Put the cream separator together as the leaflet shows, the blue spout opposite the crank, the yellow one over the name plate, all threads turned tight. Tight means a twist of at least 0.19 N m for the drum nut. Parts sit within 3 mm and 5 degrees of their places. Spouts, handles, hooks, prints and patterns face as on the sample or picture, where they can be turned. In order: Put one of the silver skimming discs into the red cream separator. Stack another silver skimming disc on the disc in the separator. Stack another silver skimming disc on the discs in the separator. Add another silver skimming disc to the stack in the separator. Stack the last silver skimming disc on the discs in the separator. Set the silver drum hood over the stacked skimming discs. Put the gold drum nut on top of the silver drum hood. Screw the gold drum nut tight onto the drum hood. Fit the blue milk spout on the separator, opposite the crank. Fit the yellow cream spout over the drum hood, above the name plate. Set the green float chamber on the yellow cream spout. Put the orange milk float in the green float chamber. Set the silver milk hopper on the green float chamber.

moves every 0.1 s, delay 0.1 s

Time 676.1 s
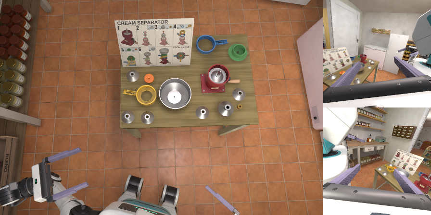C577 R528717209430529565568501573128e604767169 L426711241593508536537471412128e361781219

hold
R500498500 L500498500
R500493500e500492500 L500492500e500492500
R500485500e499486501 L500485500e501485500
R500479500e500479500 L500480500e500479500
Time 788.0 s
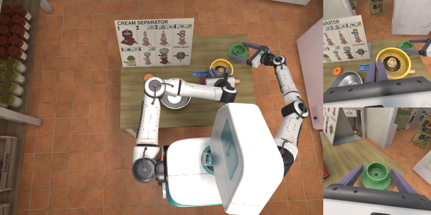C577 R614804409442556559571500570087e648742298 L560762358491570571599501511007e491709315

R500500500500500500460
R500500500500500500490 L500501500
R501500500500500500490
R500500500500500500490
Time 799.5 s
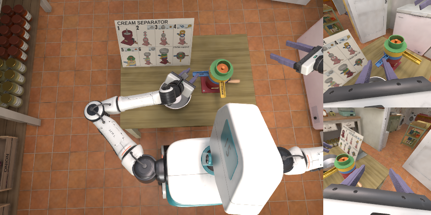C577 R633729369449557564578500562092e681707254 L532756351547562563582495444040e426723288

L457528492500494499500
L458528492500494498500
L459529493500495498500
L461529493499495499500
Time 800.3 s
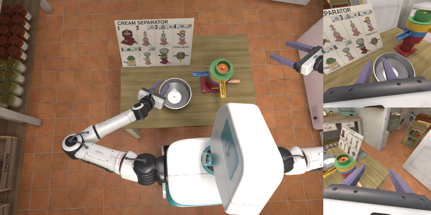C577 R633729369449557564578500562092e681706254 L499779344540560570590491457040e410723257

L497503500500499500500
L499501500
hold
hold
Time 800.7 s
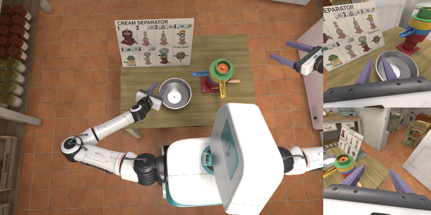C577 R633729369449557564578500562092e681706254 L497780344539560570590491458040e410723257

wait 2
L501506504
L502513508e503504509
L503517508e504506510
L503517507e505511507
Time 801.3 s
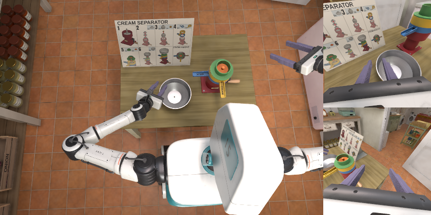C577 R633729369449557564578500562092e681706254 L498785347539560570590491458040e412725260

L503519505e505516503
L502517505e505519499
L501515503e505519495
L500512502500500500460e504517493
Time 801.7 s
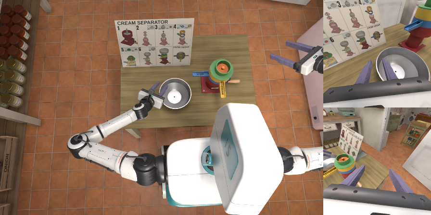C577 R633729369449557564578500562092e681706254 L499792349539560570590491458040e414733260

L500508501
hold
hold
hold
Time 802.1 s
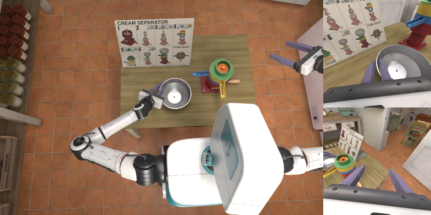C577 R633729369449557564578500562092e681706254 L499794349539560570590491458008e415736259

hold
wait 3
L500490500
L501479499
L504466496500501500500
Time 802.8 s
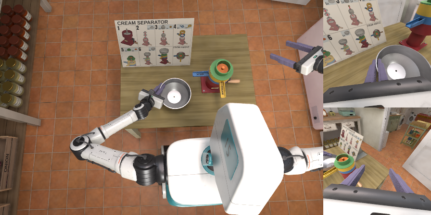C577 R633729369449557564578500562092e681706254 L499791349539560570590491458007e414734259

L507456493499502499500
L511451489499504498500
L516451486500504498500
L519451487500504498500
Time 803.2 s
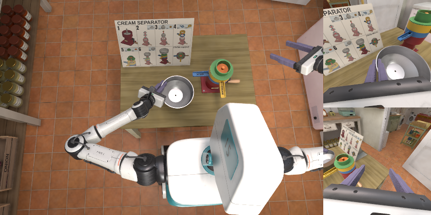C577 R633729369449557564578500562092e681706254 L503772345542560568588490454007e412726259

L521451491499505498500e502486515
L525451495499505498500e506488524
L528453500499505498500e510492531
L530457507e517495540
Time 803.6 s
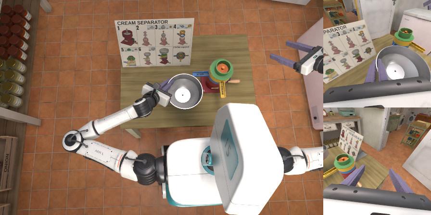C577 R633729369449557564578500562092e681706254 L513751342548560564585488448007e414721269

L532460514500501499500e525494547
L536465520e532492550
L538469525
L538474528500501499500
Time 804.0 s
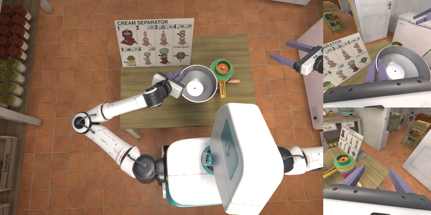C577 R633729369449557564578500562092e681706254 L528734349550560562583487447007e428718291

L539478530
L540482531500501499500
L541486532501502499500
L540492532501502498500
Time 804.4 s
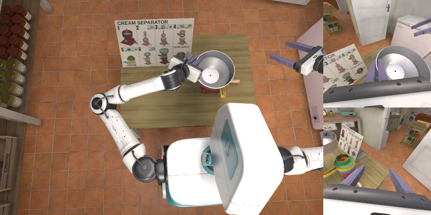C577 R633729369449558564578500562092e681706254 L545725362551561561583486445007e447713306

L537497530500502498500
L525505522
L513511512
L504509506
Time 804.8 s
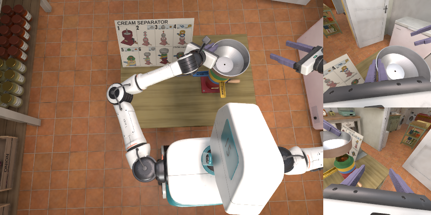C577 R633730369449557564578500562092e681706254 L559726373553560560581485443007e458714311

L501504502
hold
hold
hold
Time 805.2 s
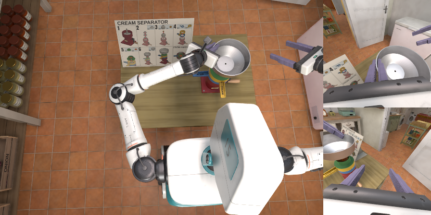C577 R633729369449557564578500562092e681706254 L560727374553560560581485443007e458715311

hold
hold
L500508500
L501515500499500500500e498504499
L501514500
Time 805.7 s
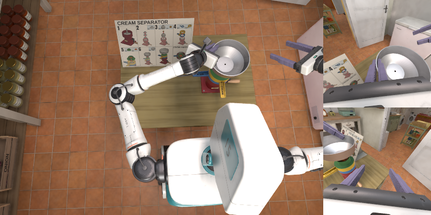C577 R633729369449557564578500562092e681706254 L560731374553560560581485443007e458716310

L500508500
L500507499
L500506499500500500517
L500504500
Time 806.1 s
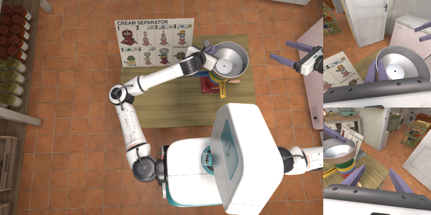C577 R633729369449557564578500562092e681707254 L560734373553560560581485443007e457717310

hold
L500501500
hold
hold
hold
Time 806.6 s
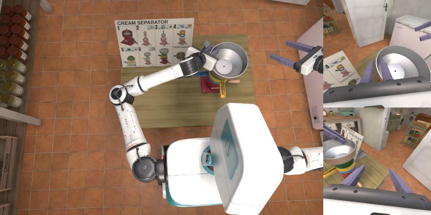C577 R633729369449557564578500562092e681707254 L560735373553560560581485443024e457718310

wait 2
L500492500
L500483500
L500476500
L499473500
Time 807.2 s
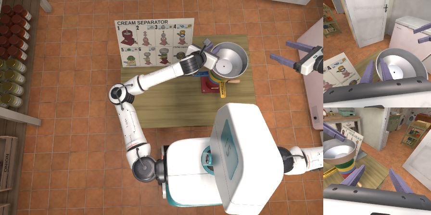C577 R633729369449557564578500562092e681707254 L560728374553560560581485443024e458714311

L498472498
L494474496500500500540
L485479490500500500540
L475484483500500500540
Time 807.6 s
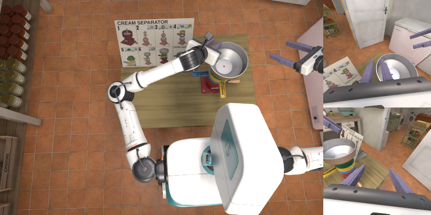C577 R633729369449557564578500562092e681707254 L557717371553560560581485443030e456708310

L466490477500500500540
L461495474
L461497474
L464498476
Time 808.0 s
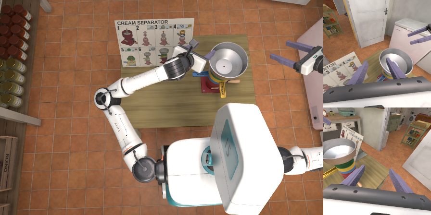C577 R633729369449557564578500562092e681707254 L541714360553560560581485443070e441709303

L473499481
L482500487
L491500494
hold
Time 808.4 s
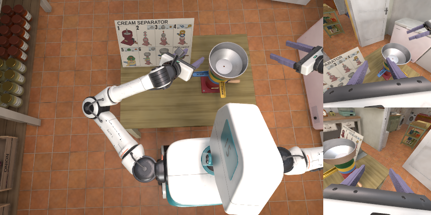C577 R633729369449557564578500562092e681707254 L532713354553560560581485443070e433710297

hold
hold
hold
hold
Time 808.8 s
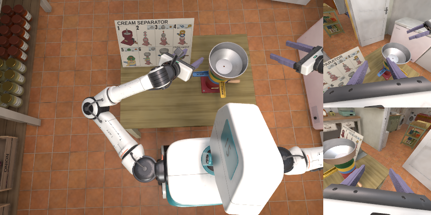C577 R633729369449557564578500562092e681707254 L532713354553560560581485443070e434710297

L500500500
hold
hold
hold
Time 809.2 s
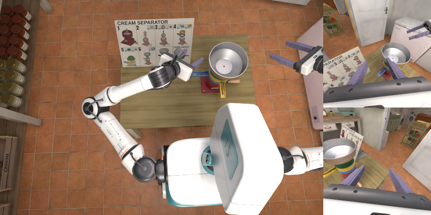C577 R633729369449557564578500562092e681707254 L532713354553560560581485443070e434710297

hold
hold
hold
hold
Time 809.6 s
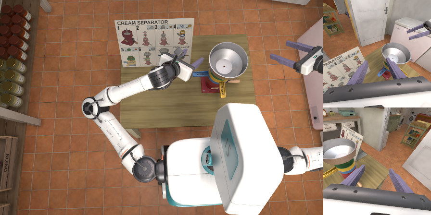C577 R633729369449557564578500562092e681707254 L532713354553560560581485443070e434710297

done
